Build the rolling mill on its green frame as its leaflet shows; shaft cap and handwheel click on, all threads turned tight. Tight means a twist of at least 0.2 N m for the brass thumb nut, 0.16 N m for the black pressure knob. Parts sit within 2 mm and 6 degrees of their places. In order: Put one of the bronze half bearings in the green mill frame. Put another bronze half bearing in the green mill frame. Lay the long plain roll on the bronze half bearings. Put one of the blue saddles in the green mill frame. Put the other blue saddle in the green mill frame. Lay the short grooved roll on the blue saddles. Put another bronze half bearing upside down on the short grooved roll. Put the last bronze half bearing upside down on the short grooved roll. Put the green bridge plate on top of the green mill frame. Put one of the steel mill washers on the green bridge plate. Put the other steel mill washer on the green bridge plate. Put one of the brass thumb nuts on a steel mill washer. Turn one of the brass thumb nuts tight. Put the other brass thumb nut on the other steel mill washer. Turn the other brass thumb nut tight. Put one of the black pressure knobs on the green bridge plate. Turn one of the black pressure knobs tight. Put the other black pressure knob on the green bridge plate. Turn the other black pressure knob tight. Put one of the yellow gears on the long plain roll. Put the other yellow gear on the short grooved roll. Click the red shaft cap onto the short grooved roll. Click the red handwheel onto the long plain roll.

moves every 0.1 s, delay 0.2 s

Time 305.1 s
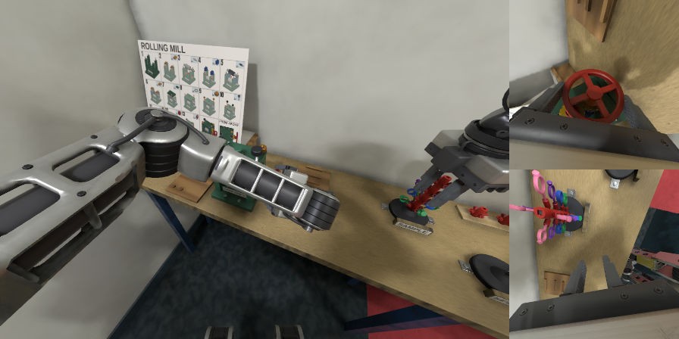C544 R590574305500600500501500400031e628531245 L512598335473559576472571435101e461537304

hold
hold
L498500501
hold
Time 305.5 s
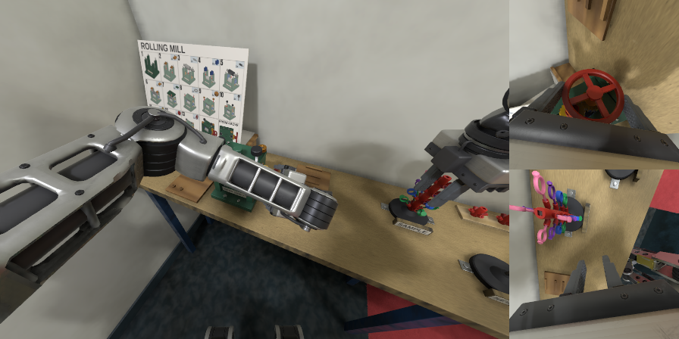C544 R590574305500600500501500400031e628531245 L511598335474559576472571435101e460537304

L499500501
L501500500500500499510
hold
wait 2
L501500498
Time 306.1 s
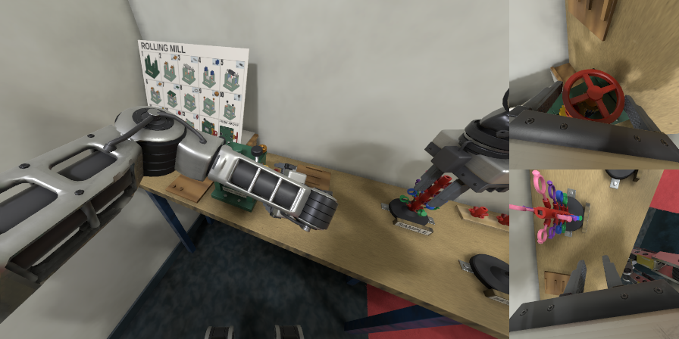C544 R590574305500600500501500400031e628531245 L512598335474559576472571435110e460537304

L507495491
L514489484
L517483482
L515478485
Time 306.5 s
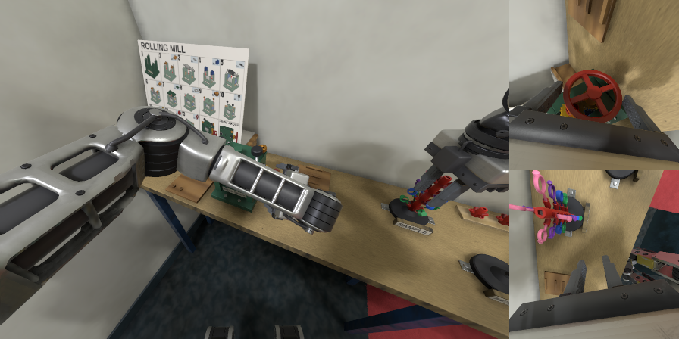C544 R590574305500600500501500400031e628531245 L514597332474559576472571435110e461537304

L509467497
L504454510e500466500
L502444518
L502439520e494456497
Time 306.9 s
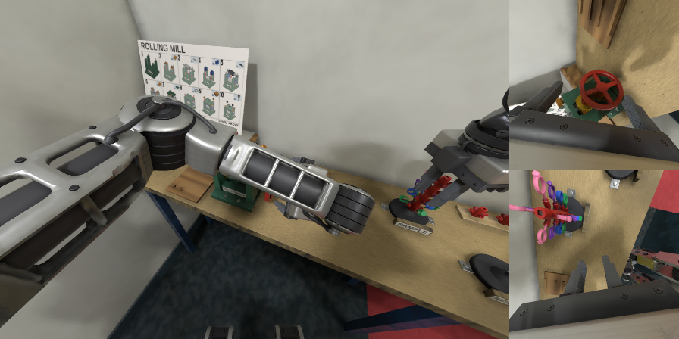C544 R590574305500600500501500400031e628531245 L519585329474559576472571435110e466533303

L502439520e494456494
L502442519e496461492
L502450516e497473493
L501460512
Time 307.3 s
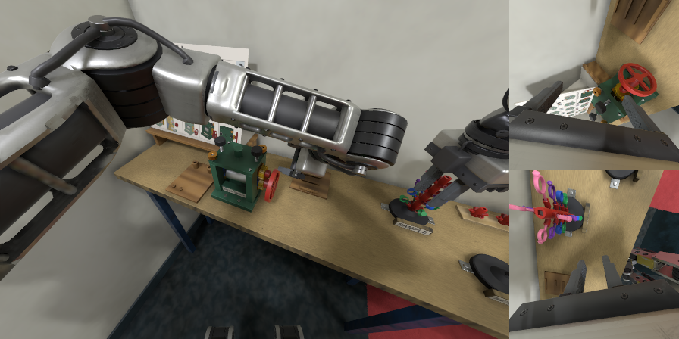C544 R590574305500600500501500400031e628531245 L520559337474559576472571435110e464514302

L500474508
L500485505
L501493503
L501497502
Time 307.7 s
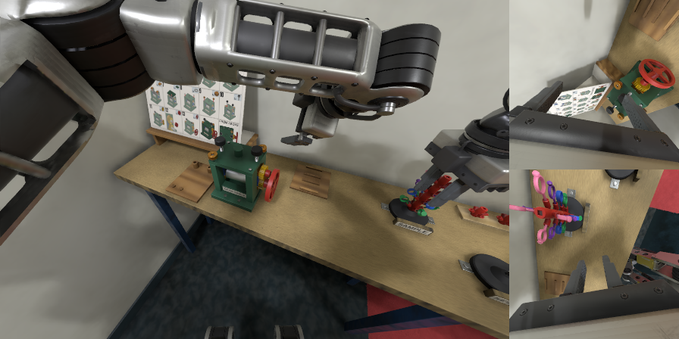C544 R590574305500600500501500400031e628531245 L520545342474560576472571435110e462505299

hold
L500500500
hold
hold
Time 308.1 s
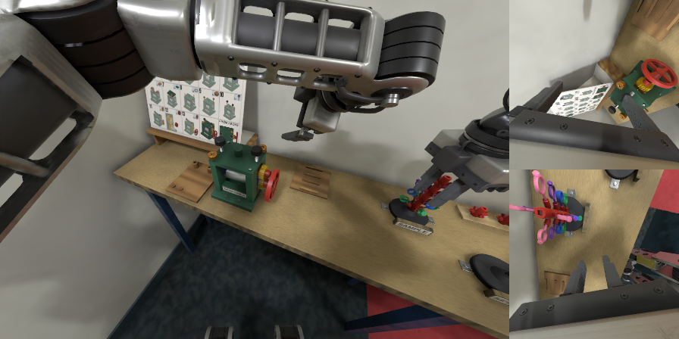C544 R590574305500600500501500400031e628531245 L520543342474559576472571435110e463504299

hold
hold
hold
hold
